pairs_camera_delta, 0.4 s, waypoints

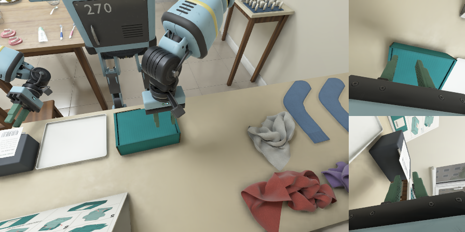R -583 22 646, -9 87 -49, 0 -49 -87, 26. L -30 17 569, 0 64 77, -97 18 -15, 40. Base. Camera 627, 2 -59 -80

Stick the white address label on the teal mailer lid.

R: position x=+5 y=+21 z=-8 rotation rx=-1.4 ry=-0.4 rz=+0.3 | L: position x=+0 y=+1 z=+1 rotation rx=+0.1 ry=+0.0 rz=+0.0 | base forward=+0 left=+0 turn_left=+0.0
